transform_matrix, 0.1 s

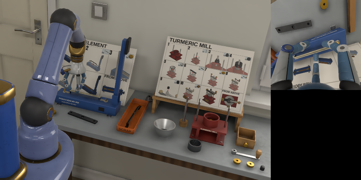R 538 100 109, -3 2 -100, 75 66 -1, 40, tips 0 -28 146, 24 14 146, -24 14 146. Base. Camera -833 -613 947, 84 25 -47, 33 -94 9
matrix: -0.659 0.751 -0.025 0.538 0.751 0.660 0.016 0.100 0.028 -0.009 -1.000 0.109; gripper: 0.040; thumb: 0.000 -0.028 0.146; index: 0.024 0.014 0.146; middle: -0.024 0.014 0.146
base: 0.000 0.000 0.000

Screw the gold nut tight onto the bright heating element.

matrix: -0.893 0.449 -0.022 0.521 0.449 0.894 0.016 0.110 0.027 0.004 -1.000 0.105; thumb: 0.000 -0.027 0.146
